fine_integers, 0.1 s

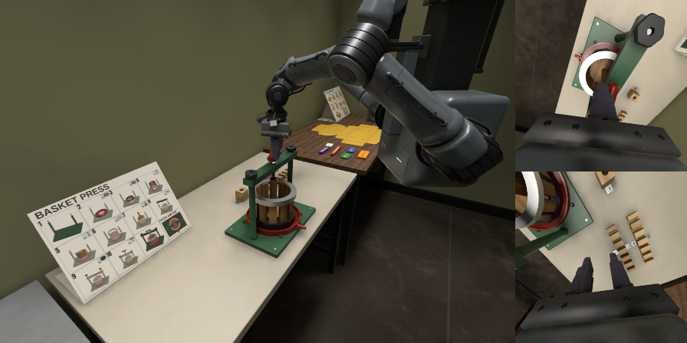R 471 -310 251, 1 1 -100, 65 -76 0, 32. L 471 -16 321, 0 0 -100, 96 -28 0, 0. Base. Camera 465 823 664, 8 -90 -44, -100 -8 -2
47142,-31014,25139,-29454,-10812,-108,3239,47067,-1630,32069,-25104,-18867,-16,0,0,0,0

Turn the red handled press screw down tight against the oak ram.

47125,-30994,25121,-29452,-10813,-101,3239,46805,-1711,34082,-25114,-18835,-41,0,-5,-8,-3
